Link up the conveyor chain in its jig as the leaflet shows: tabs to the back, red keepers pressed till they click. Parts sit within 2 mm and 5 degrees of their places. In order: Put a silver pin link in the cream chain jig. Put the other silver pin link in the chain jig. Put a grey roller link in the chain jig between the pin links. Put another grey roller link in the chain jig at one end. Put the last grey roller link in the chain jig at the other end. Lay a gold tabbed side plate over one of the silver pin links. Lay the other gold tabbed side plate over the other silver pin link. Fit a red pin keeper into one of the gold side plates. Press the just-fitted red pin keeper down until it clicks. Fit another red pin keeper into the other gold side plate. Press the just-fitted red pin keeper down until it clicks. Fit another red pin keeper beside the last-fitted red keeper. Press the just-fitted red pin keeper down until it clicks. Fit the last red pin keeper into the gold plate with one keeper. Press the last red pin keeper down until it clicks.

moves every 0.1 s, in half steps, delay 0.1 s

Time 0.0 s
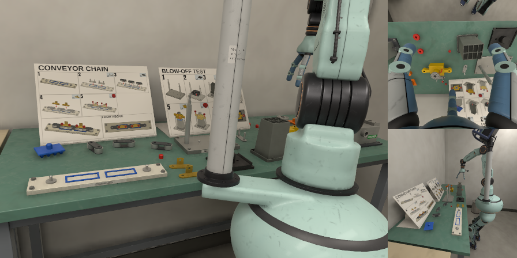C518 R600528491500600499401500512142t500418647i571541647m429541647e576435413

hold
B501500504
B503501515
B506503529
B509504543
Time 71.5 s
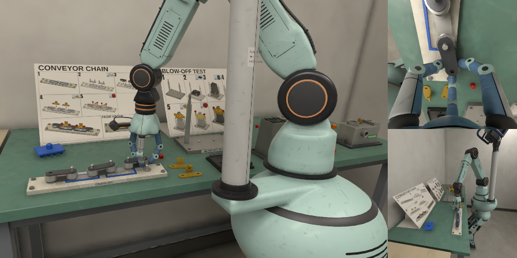C518 R469590443500600500505500600025t500479647i518511648m483510648e513453431

R501498498t500517491i478487486m521488486
R500492500t500517492
R500486500
R500482500t500517492i478487486m520489488
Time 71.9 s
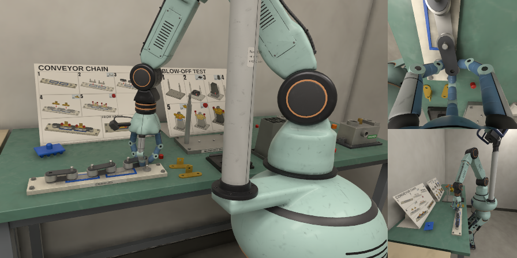C518 R469589443500600500505500600022t500480646i517510646m485508646e513452431

R500482500500500503500t500519490i475485484m522487486
R500488500t500518491i477486485m520488488
Rt500516493i479488488m517490490
R498496499t500517492i478487486m519489489
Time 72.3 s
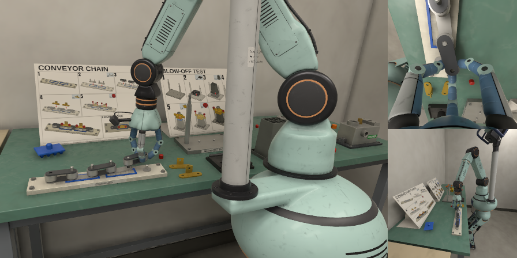C518 R469586443499600500505500600021t500480646i517510646m486508645e516451430

Rt500519490i475485483m521487486
R500498500t500522488i473484481m524486484
Rt500523488i471483480m525485483
Ri472483480
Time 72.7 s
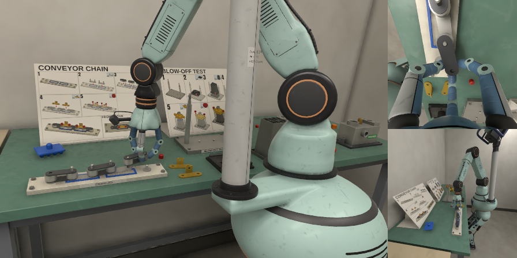C518 R469586443499600500505500600021t500480646i517510646m486508645e516450430

hold
hold
R504500495499508502500
R508500489499514502500
R511498486499518502500
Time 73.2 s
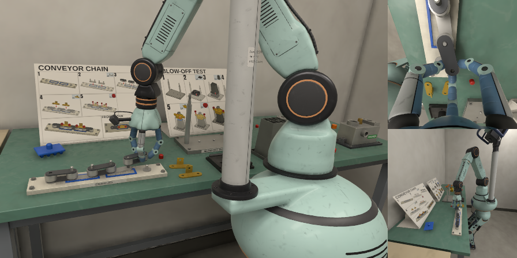C518 R469586442498600500509500600021t500481646i517510646m486508645e516450430

R509498484498520503500
R511500486498520503500
R511500486500518503500
R511498486500518503500
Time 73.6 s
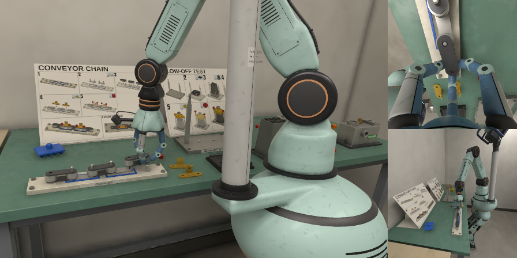C518 R471586439496600500523501597021t500481646i517510646m486508645e517449429

R510498487499516502500
R506498492499510502500
R504500495
hold
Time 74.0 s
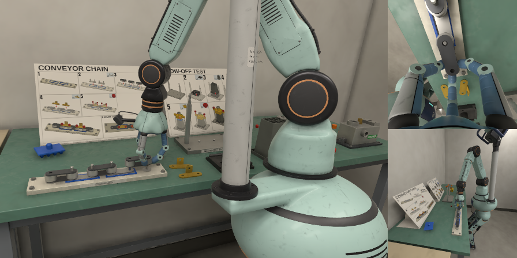C518 R473586437495600500533502595021t500481646i517510646m486508645e518448428

hold
Ri472482480m524486484
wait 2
R501498498
R502498497
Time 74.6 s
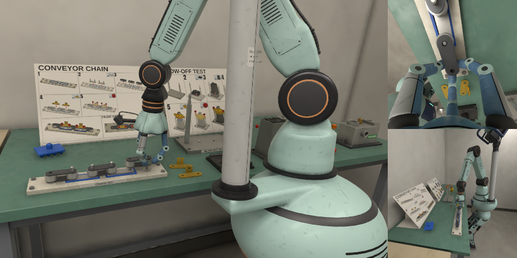C518 R473587437495600500533502595021t500481646i517509646m486508645e518448428

hold
hold
hold
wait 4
R502498497
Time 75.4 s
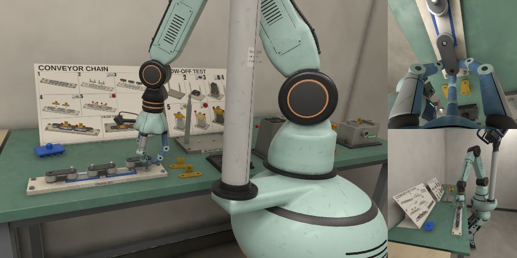C518 R473586436495600500532502595021t500480646i517509646m486508645e518448428

R504498495t501523487i472481479
hold
hold
R501500498
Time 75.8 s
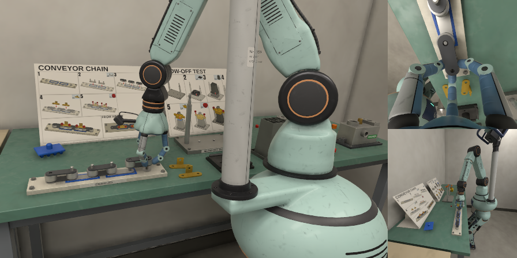C518 R473586436495600500533502594021t500480646i517510646m486508645e518448427

R500500500
R499500502
R498500503
Rt501523487m523487485
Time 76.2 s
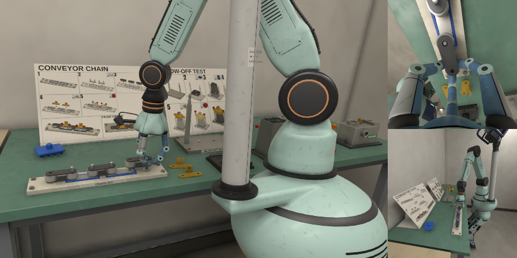C518 R473587436495600500533502595021t500481646i517510646m486508645e518448428

hold
R500500500
hold
hold
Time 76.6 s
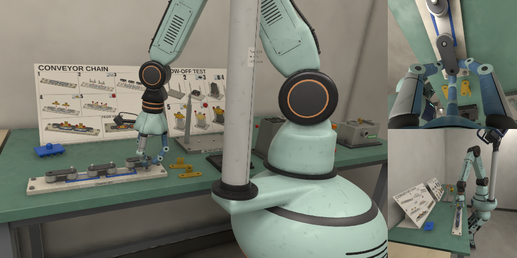C518 R473587436495600500532502595021t500481646i517509646m486509645e518448428

hold
R499502502498500499500
R499506502497500498500
R499510502
R500512500
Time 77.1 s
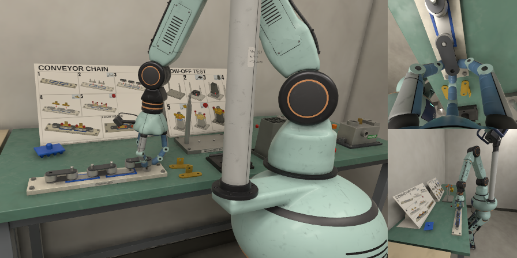C518 R473588436496600499532502595021t500481646i518509646m486509645e517449428

R498512499
R500510500t501523488m522486486
R500506500
hold
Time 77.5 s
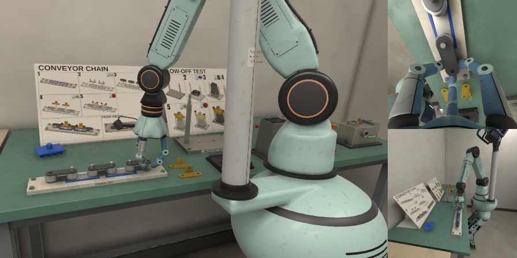C518 R473590437496600499532503595021t500481646i518509646m486509645e515450429

hold
hold
Rt501523487i471481478
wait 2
Rt501512494i485489491m512492494
Rt500500501i500500501m501500500
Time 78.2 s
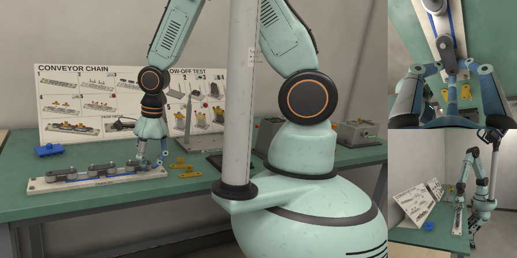C518 R473590436496600499532502595021t500480646i517509646m485509646e515451429

Rt500498500i502501500m498501500
Rt500496500i503502500m497502500
Rt500492499i506504499m491505499
Rt500491500i507504500m491505500
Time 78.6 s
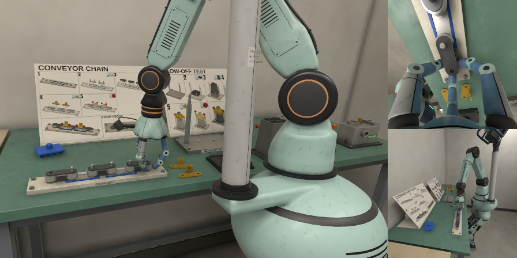C518 R473590436496600499532503595028t500476646i520511647m483510646e515451429

Rt500495500i505503500
Rt500499500i502501500
Rt500501500
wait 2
R500486500
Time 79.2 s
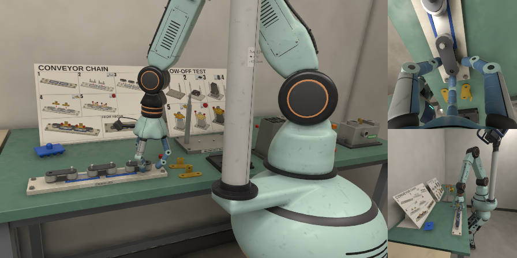C518 R473590436496600499532503595043t500471646i526514646m475515646e515451429

R498468499501498498500
R494454498501492498500
R484452495501482498500
R463470492501460498500
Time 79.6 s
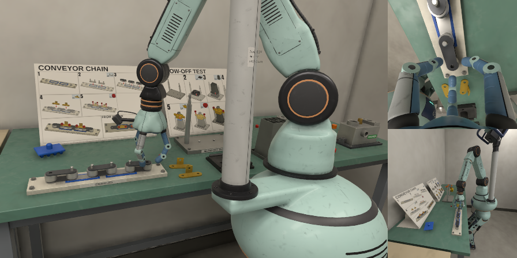C518 R472583436497600499528502596043t500471646i526514646m475515646e520446427

R444490488501440498500
R436500485502432497500
R439502484502432497500
R450510487501444498500
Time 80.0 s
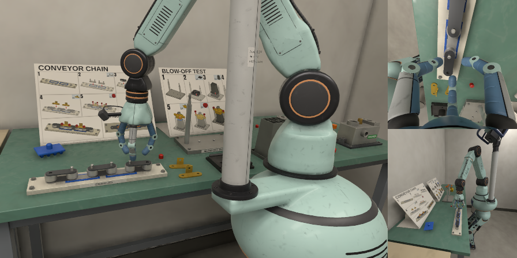C518 R462580434499600500491500600043t500471646i526514646m475515646e515449425

R464518491500460500500
R481530496500478500500
R494538498
R500536500
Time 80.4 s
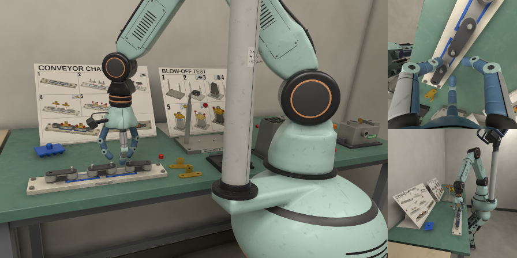C518 R453586432500600500459500591043t500471646i526514646m475515646e507455425

R502530501
R500518500
hold
R500500500
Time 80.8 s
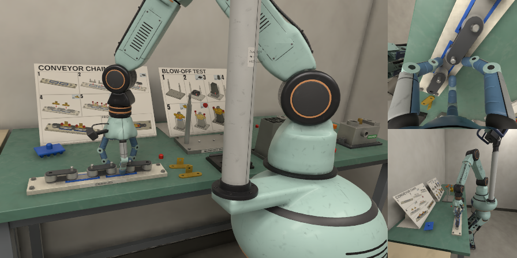C518 R453591432500600500460500592043t500471646i526514646m475515646e504458426

hold
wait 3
R501500498
R502500497
R502500497
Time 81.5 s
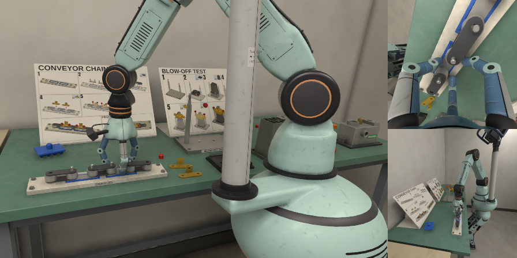C518 R454591432500600500460500592043t500471646i526514646m475515646e504457425

R502500497
R502502497
hold
hold
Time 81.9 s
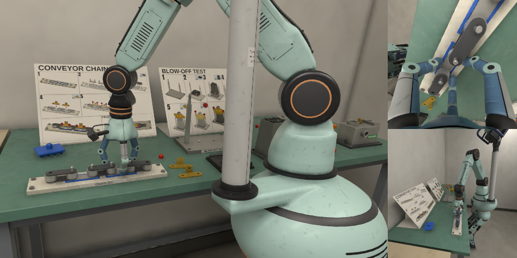C518 R454591431500600500460500592043t500471646i526514646m475515646e504457425

hold
R499500502
R498500503
R498500506
R498498506
hold
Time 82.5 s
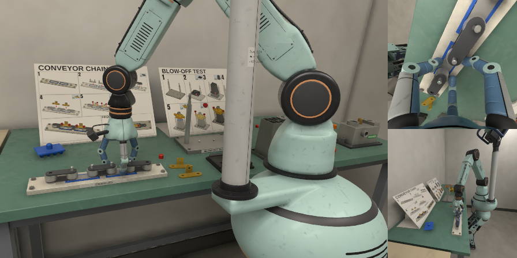C518 R454591432500600500460500592043t500471646i526514646m475515646e504457426

hold
hold
R501500498
R502500497
R501502496
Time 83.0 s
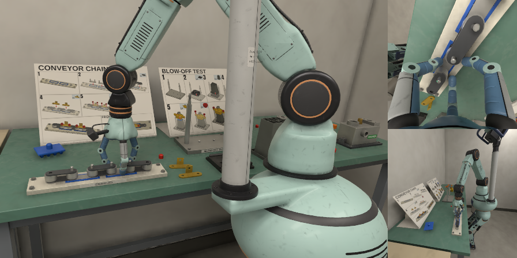C518 R454591432500600500460500592043t500471646i526514646m475515646e505457426

R501502496
R502500494
R504500495
hold
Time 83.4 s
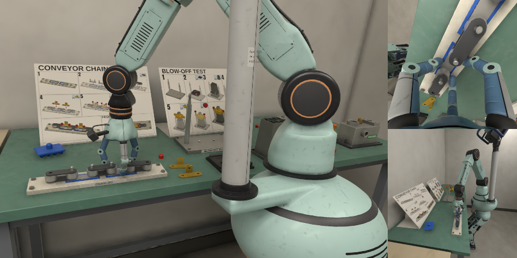C518 R454591431500600500460500592043t500471646i526514646m475515646e504457425

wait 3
Ri500501500
hold
hold
R496496505m500499501
R494490511
R496472509
